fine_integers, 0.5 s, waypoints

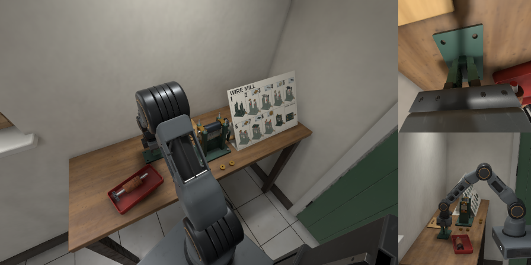R 507 -111 786, 0 0 -100, -95 32 0, 14. Base. Head -45 46. Camera -3 109 1443, 49 -49 -72, -71 -70 0
50670,-11057,78611,18374,-25458,3,1387,0,0,0,-7897,8006

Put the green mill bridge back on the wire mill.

48599,-13418,92916,18342,-25482,-2,0,0,0,-3,-7892,8005
